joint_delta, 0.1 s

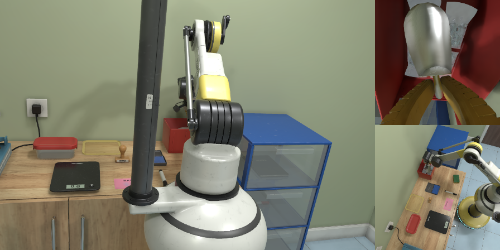R joints 9 60 134 -20 78 61, 733 -196 805, 16 -36 -92, 92 39 0, 12. Torso joints 101. Camera -731 310 1378, 90 -28 -34, -25 -96 11

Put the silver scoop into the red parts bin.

R501537525503502499491
